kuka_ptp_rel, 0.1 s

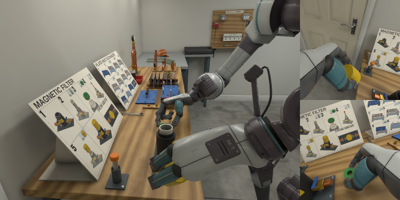R joints 32 36 -36 126 -10 -71 114, 648 -124 37, 53 50 -69, 68 -73 -1, 22, tips 21 28 153, 22 87 155, 9 54 84. L joints 129 65 -125 106 63 -18 86, 772 266 178, 12 -63 -77, -98 -18 0, 50, tips 22 -23 153, 30 -92 154, 6 -94 154. Torso joints 465. Base. Camera 900 554 457, -25 -89 -39, -96 28 -3

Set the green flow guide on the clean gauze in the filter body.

R: PTP_REL {A1 2.38, A2 -0.78, A3 -0.39, A4 0.83, A5 1.78, A6 -2.19, A7 -1.47}
R: GRIP(7.6)
R: SET_middle({middle_x 0.0, middle_y -0.2, middle_z -2.5})
L: PTP_REL {A1 0.05, A2 -0.01, A3 -0.03, A4 -0.02, A5 0.08, A6 0.01, A7 -0.06}
L: GRIP(35.0)
